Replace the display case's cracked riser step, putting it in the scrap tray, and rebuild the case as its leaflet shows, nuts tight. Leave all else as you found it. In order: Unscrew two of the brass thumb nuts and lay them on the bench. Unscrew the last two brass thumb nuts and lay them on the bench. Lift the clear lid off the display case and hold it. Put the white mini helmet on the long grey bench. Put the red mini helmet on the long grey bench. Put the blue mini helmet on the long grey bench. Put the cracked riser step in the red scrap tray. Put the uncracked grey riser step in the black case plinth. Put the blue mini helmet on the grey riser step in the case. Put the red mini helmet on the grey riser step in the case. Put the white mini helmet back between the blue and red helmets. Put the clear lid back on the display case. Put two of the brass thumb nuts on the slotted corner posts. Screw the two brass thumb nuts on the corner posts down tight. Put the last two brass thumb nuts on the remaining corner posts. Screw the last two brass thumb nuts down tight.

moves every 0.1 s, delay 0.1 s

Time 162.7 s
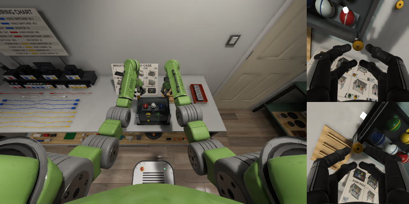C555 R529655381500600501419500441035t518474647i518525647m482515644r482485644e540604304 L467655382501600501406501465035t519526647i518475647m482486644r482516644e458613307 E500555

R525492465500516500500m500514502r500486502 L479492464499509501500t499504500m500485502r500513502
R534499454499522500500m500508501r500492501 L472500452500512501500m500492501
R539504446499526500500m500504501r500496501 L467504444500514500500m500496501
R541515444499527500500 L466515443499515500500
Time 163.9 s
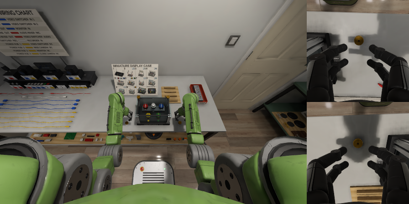C555 R556691345500600500400500500044t518470646i518530647m482529647r482470646e551628267 L444691345500600499400500500044t518530647i518470647m482470646r482529646e449639269 E500555

hold
L500500498
L500500499
hold
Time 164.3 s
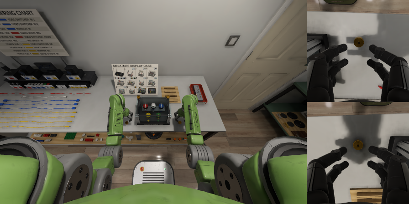C555 R556692345500600501400500500044t518470646i518530647m482529647r482470646e551629267 L444692345500600500400500499044t518530647i518470647m482470646r482529646e449639269 E500555

hold
R499500500 Le500485501
L500500500
hold
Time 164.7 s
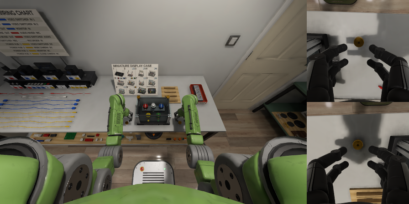C555 R556692345500600501400500500044t518470646i518530647m482529647r482470646e551629267 L444692345500600500400500499044t518530647i518470647m482470646r482529646e449639269 E500555

hold
hold
R500506500499500500500 L499506499
R500514501 L498514498
R500519500 L498519498500500501500
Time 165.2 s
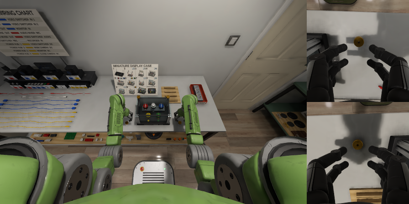C555 R556694345500600500400500500044t518470646i518530647m482529647r482470646e551629269 L444694345500600500400500499044t518530647i518470647m482470646r482529646e449640269 E500555

R500519499 L500519499
R500515499 L500515499
R500509499 L500510499
R500504499
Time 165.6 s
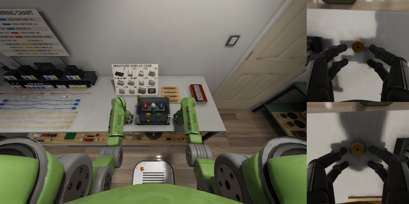C555 R556701345500600499400500500044t518470646i518530647m482529647r482470646e551631269 L443701345499600499400499499044t518530647i518470647m482470646r482529646e449641268 E500555

R500501499 L500501499
hold
hold
Rt500502501i500497500m500497500r500503500 L500499499t500497500i500503500m500503500r500498500
R500500498t500507501i500491500m500492500r500508500 Lt500491500i500509500m500508500r500492500
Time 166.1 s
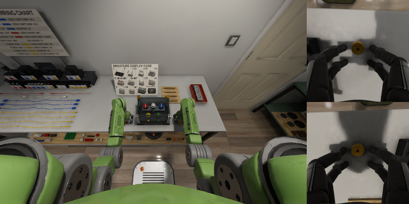C555 R556702345500600500400500500044t518470646i518530647m482529647r482470646e551631269 L444702345500600500400500500044t518530647i518470647m482470646r482529646e449641268 E500555

Rt500511500i500487500m500488500r500512500 Lt500488500i500512500m500512500r500489500
Rt500513500i500487500m500488500r500512500 L500500499500500499500t500488500i500512500m500512500r500489500
Rt500504499i500495499m500496499r500504499 Lt500498499i500503499m500503499r500498499
R500500499t500507497i500489495m500490496r500510496 Lt500493497i500510496m500508497r500492497
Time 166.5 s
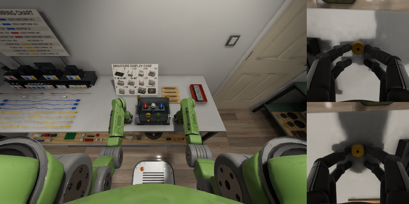C555 R556702345500600500400500500023t518481647i518520648m482518647r482482647e551631269 L443702345500600500400500499023t518519647i518480647m482482647r482519646e449641268 E500555

Rt500513494i500480491m500484493r500516493 Lt500488494i500519492m500515493r500485494
Rt500516493i500477490m500481492r500519492 L500499499501501500500t500484494i500523491m500519492r500481493
Rm500488495r500512495 Li500522491
R500498499t500517494i500477491m500491496r500509496 L500498499500500500500t500483494i500523491m500508497r500491497
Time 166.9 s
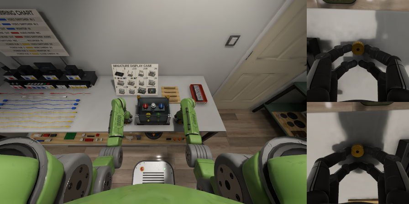C555 R556702345500600500400500500020t518482646i518518646m482506642r482494641e551631268 L444702345500600500400500500021t518518646i518482646m482495641r482506641e449641267 E500555

R500493499 L500494499
R500486499m500491496 L500488499
R500470499 L500475499
R499454499500499501500 L500462499
